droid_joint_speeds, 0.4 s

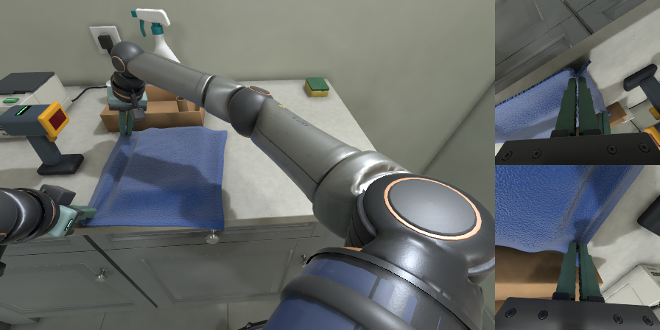R joints 81 24 -64 46 71 -74 40, 690 -230 931, 40 18 -90, 32 89 32, 4. L joints 113 13 -118 101 -108 44 -147, 504 -46 930, 49 -32 -81, 83 44 33, 3. Torso joints 298. Camera 93 -61 1320, 46 -53 -71, -75 -66 0

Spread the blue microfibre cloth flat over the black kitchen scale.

[0.00, 0.00, 0.00, 0.00, 0.00, 0.00, -0.01, 0.65, 0.00, 0.00, 0.00, -0.01, 0.02, 0.00, -0.02, 0.65, 0.000]
